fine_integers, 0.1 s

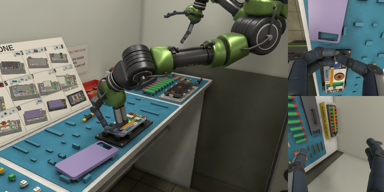R 503 -220 302, 76 0 -64, 64 0 76, 126, tips 0 -75 146, 12 74 147, -12 74 147. L 415 466 62, 13 0 -99, 99 -6 13, 1, tips 0 9 129, 12 -9 130, -12 -9 130. Base. Camera 8 1018 425, 43 -83 -35, -87 -48 6
50278,-21985,30196,17054,17004,7891,12610,0,-7514,14585,1151,7367,14673,-1152,7367,14672,41473,46558,6184,22160,20936,1488,75,0,866,12950,1151,-921,13018,-1152,-917,13021,0,0,0

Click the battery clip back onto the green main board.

50276,-21960,30206,17062,17007,7914,12610,0,-7599,14553,1152,7360,14675,-1151,7360,14675,43204,37856,6115,21731,21271,1485,59,0,64,12448,1151,-408,12719,-1152,-362,12729,-1,-11,0
